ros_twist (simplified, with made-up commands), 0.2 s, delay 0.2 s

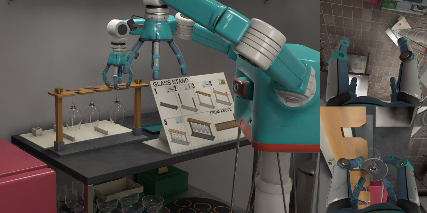R 556 -328 257, 0 0 -100, 13 99 0, 60, tips 0 -36 123, 36 0 123, 0 37 123, -37 0 123. L 436 398 435, 0 0 -100, 0 -100 0, 126, tips 0 73 123, 73 0 123, 0 -73 123, -73 0 123. Base. Camera 478 1721 656, -4 -97 -23, -100 4 3

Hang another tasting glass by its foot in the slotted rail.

right_twist: {linear: {x: 0.000, y: 0.000, z: 0.000}, angular: {x: 0.00, y: 0.00, z: 0.00}}
right_gripper: {position: 0.045}
right_thumb: {thumb_x: 0.000, thumb_y: 0.000, thumb_z: 0.000}
right_index: {index_x: 0.000, index_y: 0.000, index_z: 0.000}
right_middle: {middle_x: 0.000, middle_y: 0.000, middle_z: 0.000}
right_ring: {ring_x: 0.000, ring_y: 0.000, ring_z: 0.000}
left_twist: {linear: {x: 0.000, y: 0.000, z: 0.000}, angular: {x: 0.00, y: 0.00, z: 0.00}}
left_gripper: {position: 0.126}
left_thumb: {thumb_x: 0.000, thumb_y: 0.000, thumb_z: 0.000}
left_index: {index_x: 0.000, index_y: 0.000, index_z: 0.000}
left_middle: {middle_x: 0.000, middle_y: 0.000, middle_z: 0.000}
left_ring: {ring_x: 0.000, ring_y: 0.000, ring_z: 0.000}
cmd_vel: {linear: {x: 0.000, y: 0.000}, angular: {z: 0.00}}
